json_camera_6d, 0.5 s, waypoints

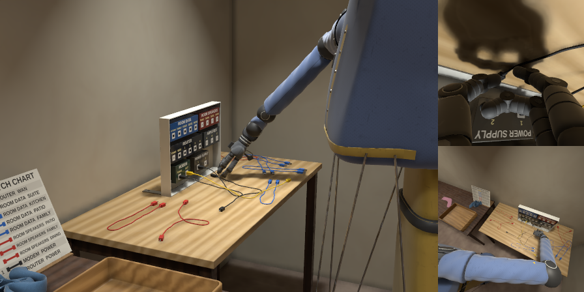R 6 126 2574, -61 78 15, 6 23 -97, 0, tips 0 -29 171, 15 12 178, -15 -25 119. Base. Camera 1573, 0 -97 -23
{"arm": {"position": [0.006, 0.126, 2.574], "rotation": [0.793, 0.579, 0.190, 0.061, 0.233, -0.970], "gripper": 0.000, "thumb": [0.000, -0.029, 0.171], "index": [0.015, 0.012, 0.178], "middle": [-0.015, -0.025, 0.119]}, "base": [0.000, 0.000, 0.000]}

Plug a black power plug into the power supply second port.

{"arm": {"position": [0.051, 0.124, 2.588], "rotation": [0.794, 0.577, 0.191, 0.061, 0.237, -0.970], "gripper": 0.000, "thumb": [0.000, -0.028, 0.171], "index": [0.015, 0.014, 0.179], "middle": [-0.015, -0.025, 0.119]}, "base": [0.000, 0.000, 0.000]}
